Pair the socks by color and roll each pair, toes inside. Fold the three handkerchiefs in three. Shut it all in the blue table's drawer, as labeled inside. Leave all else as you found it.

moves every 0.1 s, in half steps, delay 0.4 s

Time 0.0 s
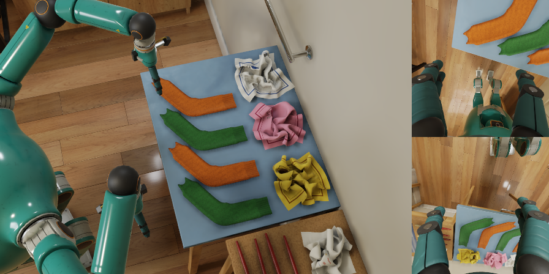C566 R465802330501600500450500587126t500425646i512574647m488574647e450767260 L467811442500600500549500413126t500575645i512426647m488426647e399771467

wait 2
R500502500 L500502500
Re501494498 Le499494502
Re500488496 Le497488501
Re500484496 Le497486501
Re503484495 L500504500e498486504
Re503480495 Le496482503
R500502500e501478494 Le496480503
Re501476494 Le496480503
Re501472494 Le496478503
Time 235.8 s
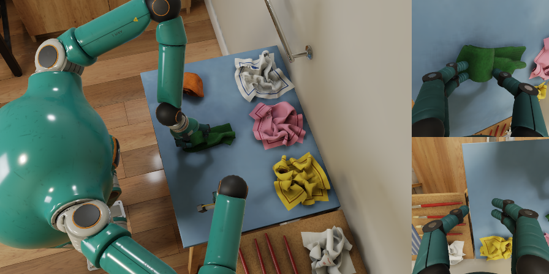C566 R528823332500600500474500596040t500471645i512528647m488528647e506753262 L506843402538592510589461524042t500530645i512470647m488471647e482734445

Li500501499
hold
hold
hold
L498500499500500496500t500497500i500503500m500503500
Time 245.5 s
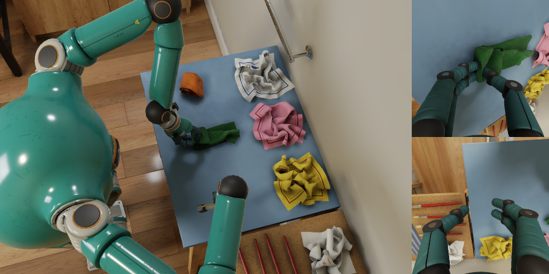C566 R528823332500600500474500596040t500471645i512528647m488528647e506753262 L504845402545589504589455508001t500509647i512491648m488490648e483735445

Lt500486495i500507496m500510496
Lt500483493i500510495m500512495
hold
hold
hold
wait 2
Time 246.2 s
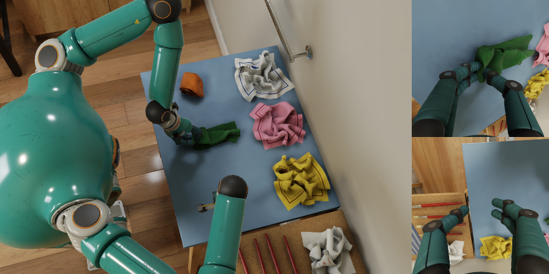C566 R528823332500600500474500596040t500471645i512528647m488528647e506753262 L504845402545589504589455509000t500509647i512493648m488492648e483735445

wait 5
L502498501500500504500
L504494500499498511500
L508488502498498517500e486480513
L510484503497496521500e485486524
L510482503497496526500e486494526
L511482501496496528500e488498526
L509484500496496528500e493502521
L506486501496496528500
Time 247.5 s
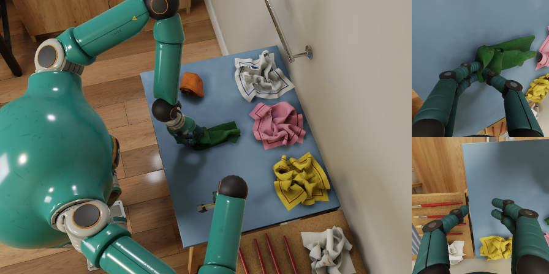C566 R528823332500600500474500596040t500471645i512528647m488528647e506753262 L505843402534594504593466511000t500509647i512493648m488492648e480732448

L505488503496496528500
L505488503496496528500
L502488501496496528500
L500490500496496528500
L500490500495496527500
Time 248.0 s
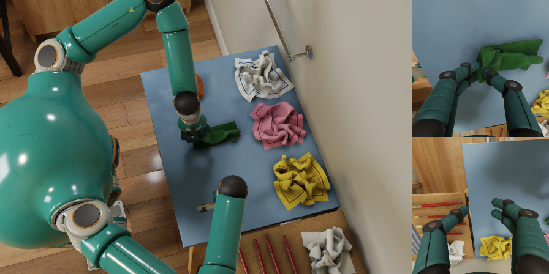C566 R528823332500600500474500596040t500471645i512528647m488528647e506753262 L507839402511599501598488515000t500509647i512493648m488492648e478732452

L497492501495496527500
L497492501495496527500
L498494499495494527500
L498496499494494528500
L500498500494496528500
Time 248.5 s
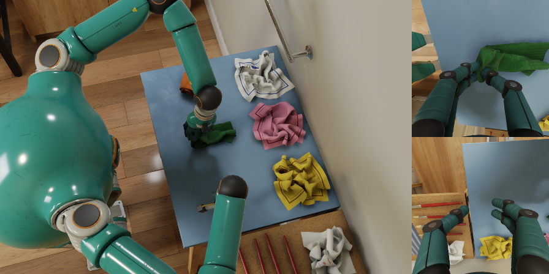C566 R528823332500600500474500596040t500471645i512528647m488528647e506753262 L506836402483599497597517519000t500508647i512492648m488492648e480739456

L504502502495496527500
L505504503493496526500
L510504503493496526500
L511506504493496526500
L513508505492496527500
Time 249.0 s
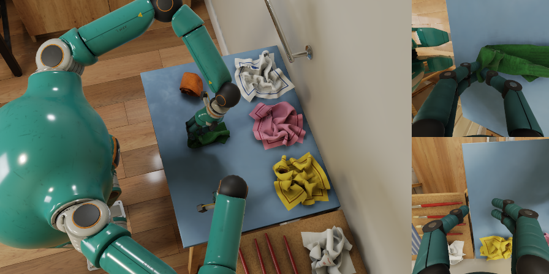C566 R528823332500600500474500596040t500471645i512528647m488528647e506753262 L506834402461592491589540521000t500508647i512492648m488492648e483746456

L513510505493496526500
L513510505496496520500e516534470
L513510505497498514500e514524471
L516510504497498510500
L516512504499498506500
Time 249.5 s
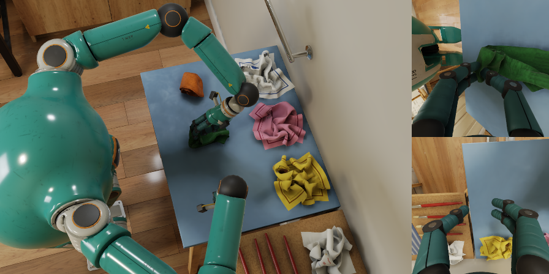C566 R528823332500600500474500596040t500471645i512528647m488528647e506753262 L509836402439577482574564521000t500508646i512492648m488492648e488761451

L513514505500498504500
L511512504
L510510503499500502500
L508508502
hold
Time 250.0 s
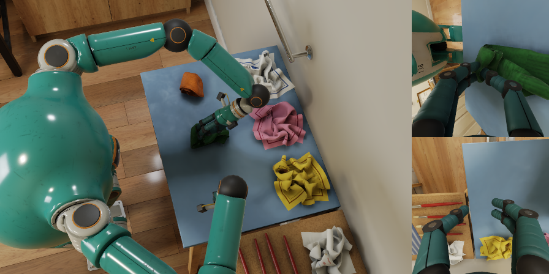C566 R528823332500600500474500596040t500471645i512528647m488528647e506753261 L512838403433571479568571521000t500507646i512492648m488492648e490766446

hold
hold
L504498502
L505498503500498500500
L509498505
L512498507499498497500
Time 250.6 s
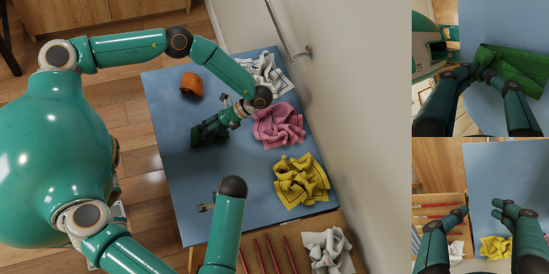C566 R528823332500600500474500596040t500471645i512528647m488528647e506753262 L514840404432570479567572520000t500507646i512492648m488492648e491770443

L515498506
L517498507499498497500
L517500507497498496500
L516500509497496496500
L514502508497496496500
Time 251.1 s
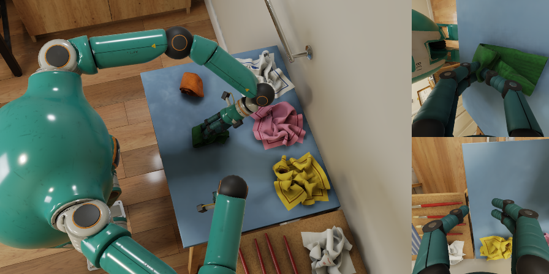C566 R528823332500600500474500596040t500471645i512528647m488528647e506753262 L517839405433571477567571521000t500507646i512492648m488492648e491771442

L515502506497496496500
L513502505
L511502506498498499500
L509502505497498496500
L507502504
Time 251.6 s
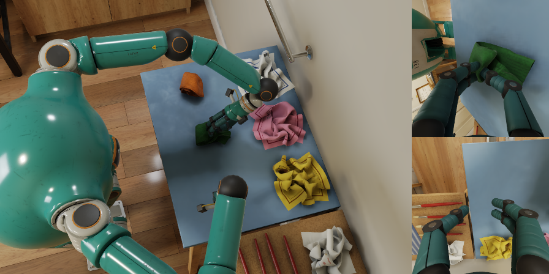C566 R528823332500600500474500596040t500471645i512528647m488528647e506753262 L522840407436572473569569522000t500507646i512492648m488492648e491773442

hold
hold
hold
hold
L500500500500498500500
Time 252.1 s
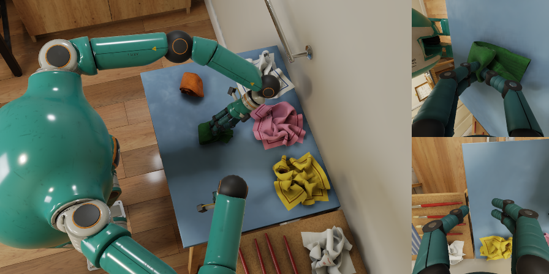C566 R528823332500600500474500596040t500471645i512528647m488528647e506753262 L524840408438573472570568522000t500508646i512492648m488492648e491774441

hold
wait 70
L504502502501500494500
L507502504504500489500t500492495i500506496m500507496
L511498504509502480500t500506498i500494498m500494498
L511496504513502473500t500518500i500483499m500484499
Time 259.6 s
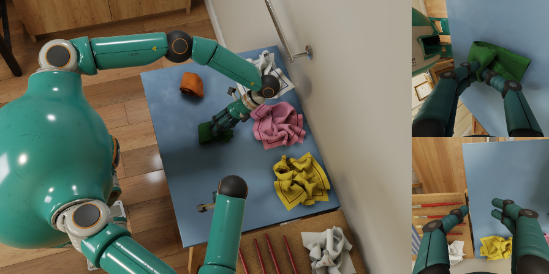C566 R528823332500600500474500596040t500471645i512528647m488528647e506753262 L524840408438573471570568522000t500508646i512492648m488492648e491774442

L511494501514502471500t500520500i500481499m500482499
L511496501514502471500t500516500m500486500
L511496501514504471500t500507500i500494500m500493500
L510494503514502471500t500502500e485446515
L510496503514502471500e485448510
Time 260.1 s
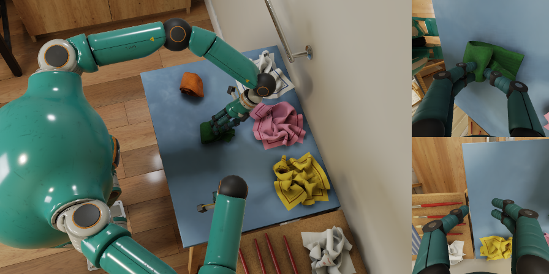C566 R528823332500600500474500596040t500471645i512528647m488528647e506753261 L526840409453586479582551526025t500522646i512479647m488479647e489763448

L509496500514502471500e485450506
L506498501514502471500
L509496500515500469500
L506500501513500468500
L503498499510500469500
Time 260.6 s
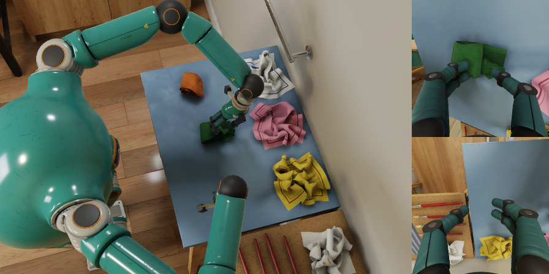C566 R528823332500600500474500596040t500471645i512528647m488528647e506753262 L529840410478597491593523529038t500529646i512473647m488473646e486750451

L498500499508500473500
L496502498509500475500
L496506498508500477500
L496506498505500482500
L498504499503500490500
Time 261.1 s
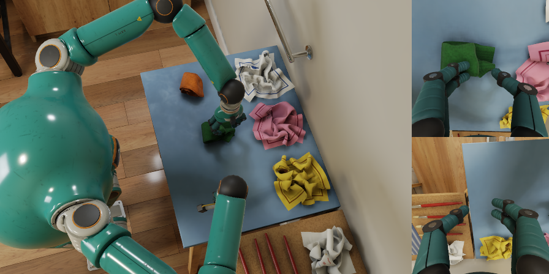C566 R528823332500600500474500596040t500471645i512528647m488528647e506753262 L531839410507600502595493530038t500529646i512473647m488473646e482738450

hold
hold
L502498501
L504494502
L504490502
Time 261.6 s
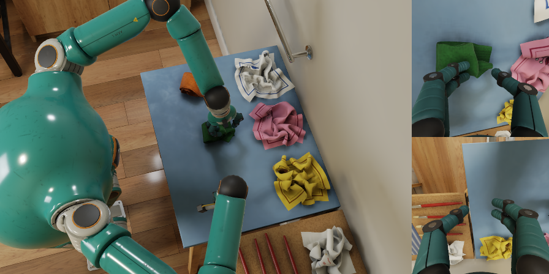C566 R528823332500600500474500596040t500471645i512528647m488528647e506753262 L531840410520598506593479529038t500529646i512473647m488473646e481733446

L504488500
L504488500
L504488502
L502484501
L502482501
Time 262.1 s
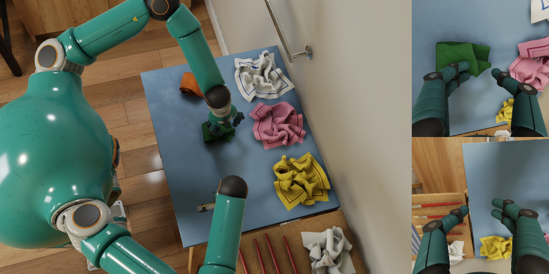C566 R528823332500600500474500596040t500471645i512528647m488528647e506753262 L532838411520598506593479529038t500529646i512473647m488473646e481732446

L502482501
L502482501
L500488500
hold
hold
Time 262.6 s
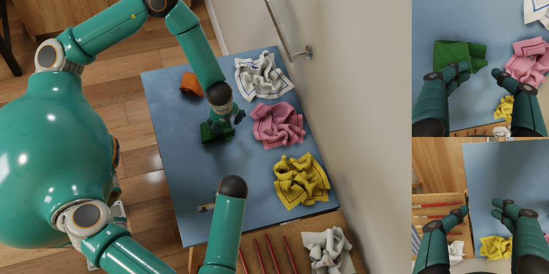C566 R528823332500600500474500596040t500471645i512528647m488528647e506753262 L532834411520598506593479529038t500529646i512473647m488473646e480731448

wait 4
L500482500500510500500t500508500i500491500m500492500
L502464501500518500500t500516500i500483500m500483500
L502456501500522500500t500523500i500476500m500476500
L499458502500522500500t500518500i500481500m500481500
L502456501500522500500
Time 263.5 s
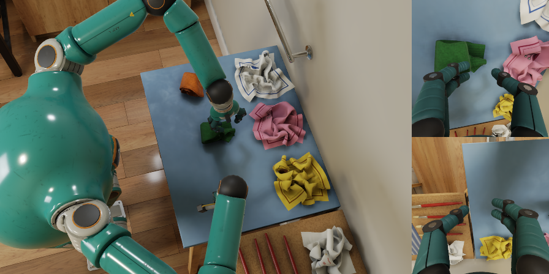C566 R528823332500600500474500596040t500471645i512528647m488528647e506753262 L532833411520598506594479529039t500529646i512473647m488473646e478729449

L502462501500520500500
L502476501
L499492502500504500500
hold
hold
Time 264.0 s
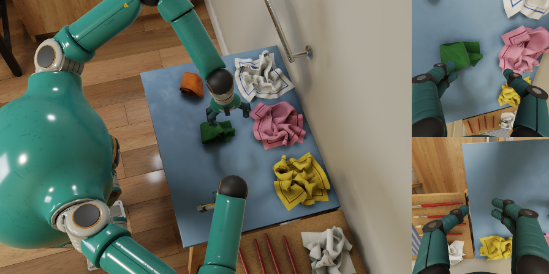C566 R528823332500600500474500596040t500471645i512528647m488528647e506753261 L532821411521598502597479509088t500553646i512448647m488448647e474726454

hold
B497503500
B493507500
B489512500
B485517500
B482522500
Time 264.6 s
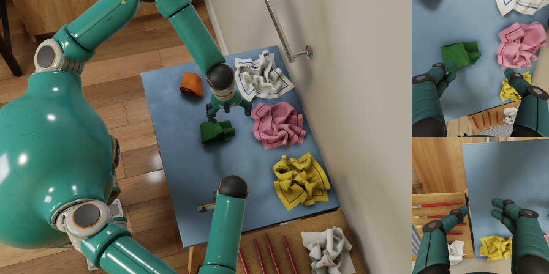C566 R528823332500600500474500596040t500471645i512528647m488528647e506753262 L532819411521598501598479506089t500554646i512447647m488447647e473726455

B478526500
B475529500
B472532500
B470535500
B469536500
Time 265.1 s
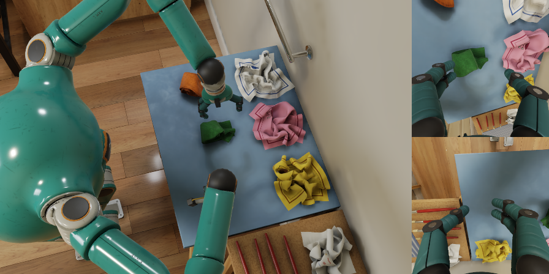C566 R518823338500600500474500596040t500471645i512528647m488528647e495753269 L523819417521598501598479506089t500554646i512447647m488447647e462726462

B468537500
B468537500
B469536500
B470534500
B472532500
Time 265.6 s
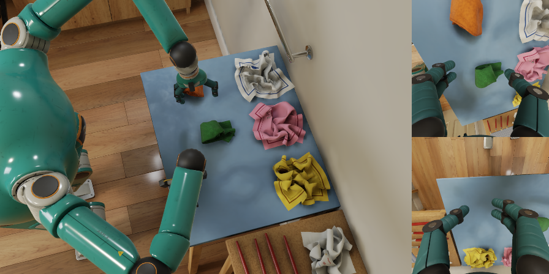C566 R498823352500600500474500596040t500471645i512528647m488528647e474753283 L502819431521598501598479506089t500554646i512447647m488447647e441726476

B474530500
B477527500
B480523500
B484519500
B488514500
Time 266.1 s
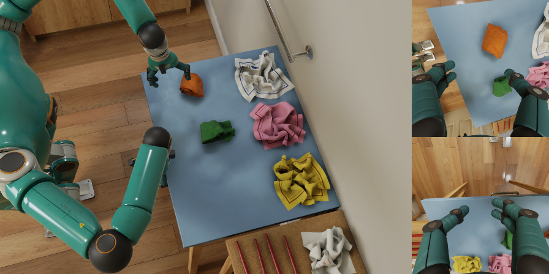C566 R477823365500600500474500596040t500471645i512528647m488528647e454753296 L482819445521598501598479506089t500554646i512447647m488447647e421726490

B492509500
hold
hold
hold
hold
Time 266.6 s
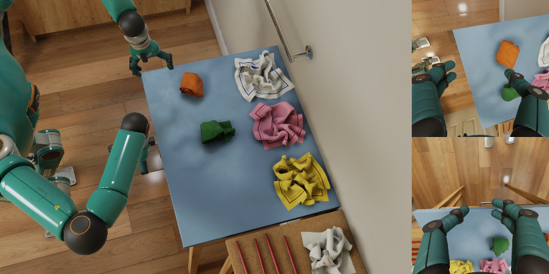C566 R465823374500600500474500596040t500471645i512528647m488528647e443753303 L470819453521598501598479506089t500554646i512447647m488447647e411726497

hold
R498512499503506499500t500502500i500498500m500498500
R500526500506512497500t500503499i500497499m500496499
R500544500510518494500t500502500i500498500m500499500
R498556499513524493500t500504499i500496499m500496499
